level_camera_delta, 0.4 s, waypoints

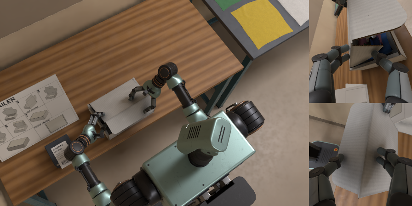R 15 1497 596, -53 76 -37, -72 -17 67, 72, tips 0 -45 145, 12 44 147, -12 44 147. L -156 1530 520, 42 50 75, 24 74 -63, 48, tips 0 33 146, 12 -32 147, -12 -32 147. Base. Camera 2476, 6 93 37, 100 -6 0

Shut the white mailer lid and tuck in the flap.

R500502500500500500501t500501500i500500500m500500500 L494500497500500500499t500500500i500499500m500502500 B500500500
